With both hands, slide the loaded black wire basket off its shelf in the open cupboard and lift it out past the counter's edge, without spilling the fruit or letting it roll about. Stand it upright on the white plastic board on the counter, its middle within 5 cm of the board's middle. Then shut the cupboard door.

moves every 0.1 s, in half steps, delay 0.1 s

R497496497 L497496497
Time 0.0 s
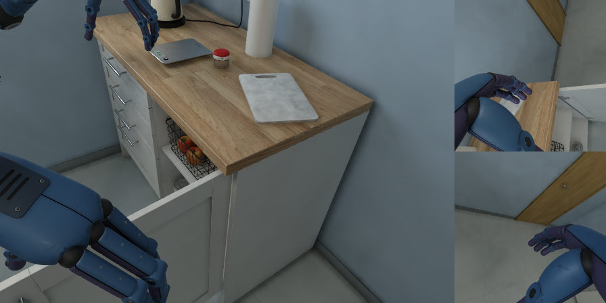C541 R469578290500600500599500483116t515473639i523611642m506611642r489611637e398556182 L443574421500600500401500516116t515527639i523389642m506389642r489389637e337583490

R496498499
R497500503504500501500
R495504513508500500500e504508507
R493510523512502501500e504506507
R488514534516502504500e507506514
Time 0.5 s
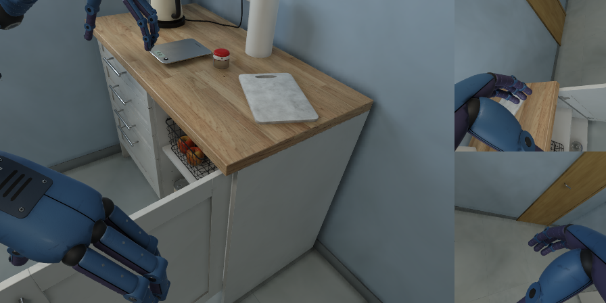C541 R469579293499600505599502483116t515473639i523611642m506611642r489611637e398557182 L443574420500600500401500516116t515527639i523389642m506389642r489389637e337583490

R486518544521504505500e509510516
R482520553527504506500e507508514
R476532560531506509500e507520512
R474526570537508510500e509516516
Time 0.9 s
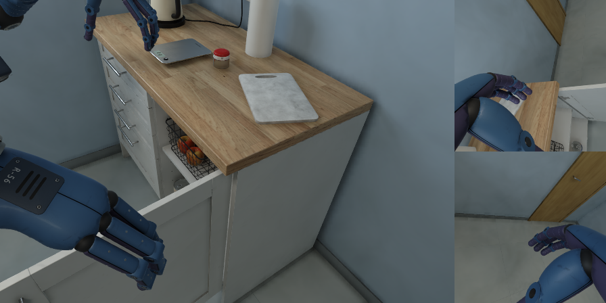C541 R466584303495598520598508481116t515473639i523611642m506611642r489612637e399558184 L443574421500600500401500516116t515527639i523389642m506389642r489388637e337584490

R468528577540508513500e509520516
R460526583545510519500e509524516
R453528588548514525500e510530519
R448524591551516530500e510528521
